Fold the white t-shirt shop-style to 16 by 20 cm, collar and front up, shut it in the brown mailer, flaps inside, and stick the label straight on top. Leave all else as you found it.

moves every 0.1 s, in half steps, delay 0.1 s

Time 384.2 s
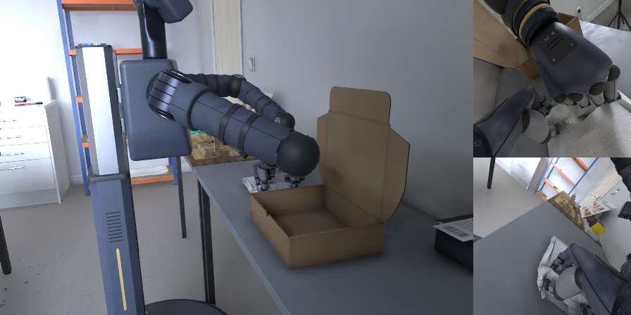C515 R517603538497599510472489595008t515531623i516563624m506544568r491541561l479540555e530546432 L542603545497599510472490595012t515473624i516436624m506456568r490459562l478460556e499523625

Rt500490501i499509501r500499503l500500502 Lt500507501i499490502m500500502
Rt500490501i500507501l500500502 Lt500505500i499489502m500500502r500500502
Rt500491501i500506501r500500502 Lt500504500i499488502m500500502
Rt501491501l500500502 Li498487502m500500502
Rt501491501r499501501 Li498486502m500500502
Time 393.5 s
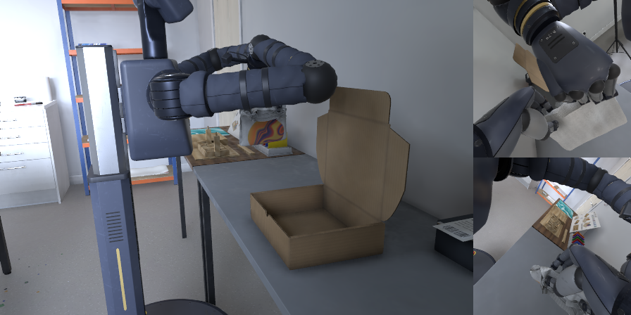C515 R508536553500600501472500596000t515538623i516557624m506545563r490543556l478542551e544510459 L533536560500600500472500596000t512464623i517443624m507455563r490457556l478458551e477495643

R500494500
hold
L500500500
hold
R498500499
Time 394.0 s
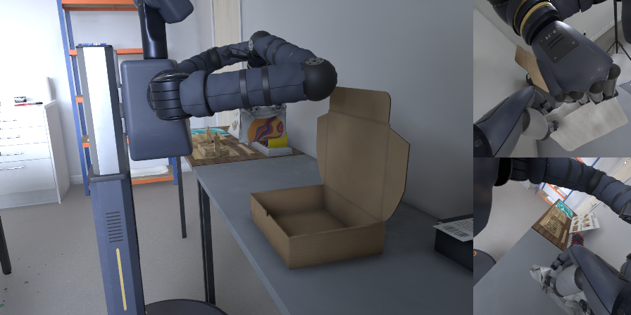C515 R508535553500600500472500596000t515538623i516557624m506545563r490543556l478542551e544510459 L533535560500600500472500596000t512464623i517443624m507455563r490457556l478458551e477495643

hold
hold
B496500500
B487500500
B477500500
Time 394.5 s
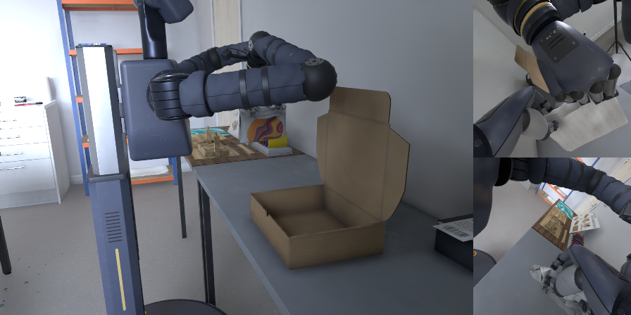C515 R506536552500600500472500596000t515538623i516557624m506545563r490543556l478542551e542510458 L532536559499600500472500596000t512464623i517443624m507455563r490457556l478458551e475495642

B467500500
B457500500
B449500501
B444500501
B439500501
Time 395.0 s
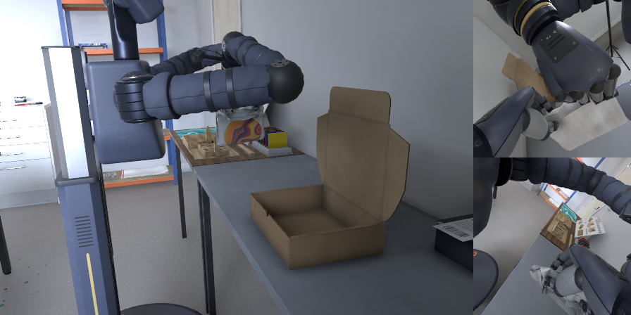C515 R482535545500600500472500596000t515538623i516557624m506545563r490543556l478542551e519510451 L508535552500600500472500596000t512464623i517443624m507455563r490457556l478458551e451495635

B436500500
B434500500
B435500501
B437500501
B441500501
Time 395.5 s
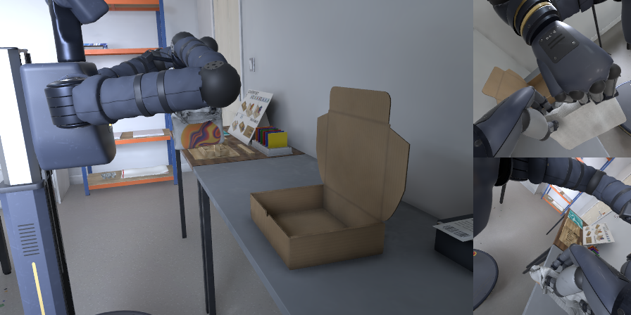C515 R447535534500600500472500596000t515538623i516557624m506545563r490543556l478542551e484510441 L473535542500600500472500596000t512464623i517443624m507455563r490457556l478458551e417495624

B447500500
B454500500
B462500500
B472500501
B482500500
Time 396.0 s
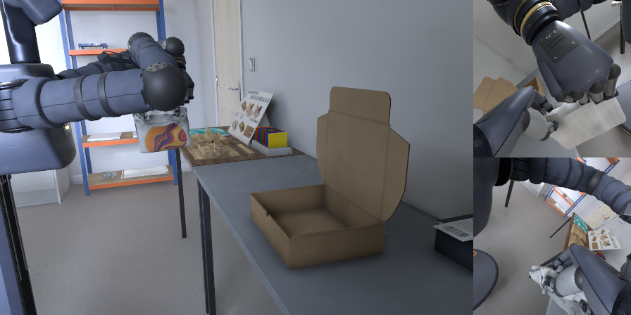C515 R424535527501600501471500596000t515538623i516557624m506545563r490543556l478542551e462510434 L450535535500600500471500596000t512464623i517443624m507455563r490457556l478458551e394495618

hold
B499500496
B502500488
B503500477
B504500468
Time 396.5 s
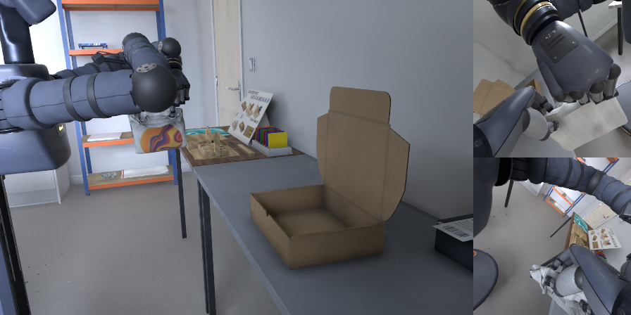C515 R425535525500600500475500597000t515538623i516557624m506545563r490543556l478542551e458510430 L451535531500600500475500597000t512464623i517443624m507455563r490457556l478458551e397495615

B504500459
L502500497 B505500451
R501500498 B506500444
B507500438
R499500497 B507499432
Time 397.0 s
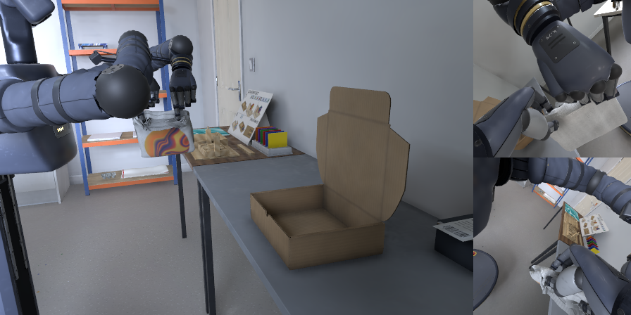C515 R432535509500600500494500600000t514538623i517557624m506545563r490543556l478542551e447510409 L459535510500600500494500600000t513464624i517443624m507455563r490457556l478458551e423495603

R499500497 B507499428
B508499425
Li504521490 B508499423
B508499421
L498500499 B508499421
